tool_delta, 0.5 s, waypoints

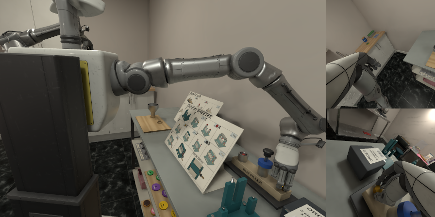R 473 420 452, 0 100 0, -68 0 -73, 17, tips 16 33 134, 26 67 135, 7 66 134, -10 43 65. L -541 -31 1129, 0 100 0, -7 0 -100, 104, tips 9 10 133, 25 -112 135, 7 -113 135, -11 -113 131. Base. Camera 491, 1 29 96, 100 -4 0

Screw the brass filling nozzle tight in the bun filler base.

R503501500500500592485t500515495i498493498m499493498r500502496 L500500500 B500500500
